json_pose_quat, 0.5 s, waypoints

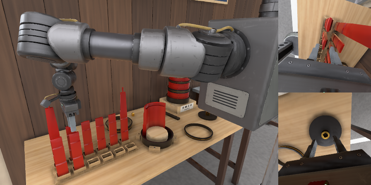R 498 -467 77, -1 0 -100, -1 -100 0, 54. L 498 503 243, 0 0 -100, 100 -1 0, 35. Base. Camera -191 620 631, 78 -52 -35, -56 -83 0
{"right": {"position": [0.498, -0.467, 0.077], "rotation": [0.001, 1.000, -0.005, -0.003], "gripper": 0.054}, "left": {"position": [0.498, 0.503, 0.243], "rotation": [0.001, -0.710, -0.704, 0.000], "gripper": 0.035}, "base": [0.000, 0.000, 0.000]}

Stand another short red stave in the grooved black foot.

{"right": {"position": [0.498, -0.468, 0.076], "rotation": [0.000, 1.000, -0.005, -0.003]}, "left": {"position": [0.499, 0.502, 0.186], "rotation": [0.001, -0.711, -0.704, -0.002]}}
